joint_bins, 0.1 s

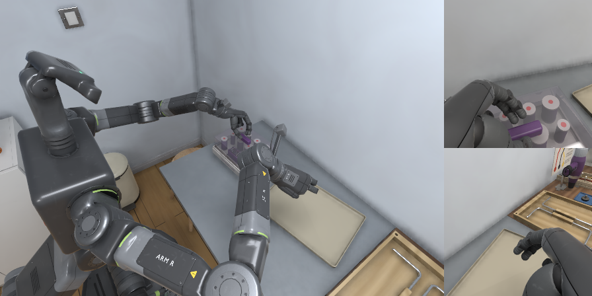R joints 121 66 -104 112 54 -81 131, 579 -360 220, 54 25 -80, 35 -93 -5, 69, tips 15 5 124, 24 89 126, 6 89 126, -10 41 66, -22 39 59. L joints 76 14 -54 85 42 -72 70, 635 -42 146, 4 -51 -86, -100 -7 -1, 24, tips 15 -27 124, 23 -67 125, 6 -67 125, -10 -40 66, -22 -39 59. Torso joints 190. Base. Camera 118 -588 823, 42 56 -71, 80 -59 0

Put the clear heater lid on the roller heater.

128 128 128 128 128 128 128 185 128 128 128 128 128 128 128 128 128 128 128 128 128 128 128 124 136 133 149 118 118 150 100 128 133 128 128 123 128 128 123 128 128 128 128 128 128 128 128 128 128 128
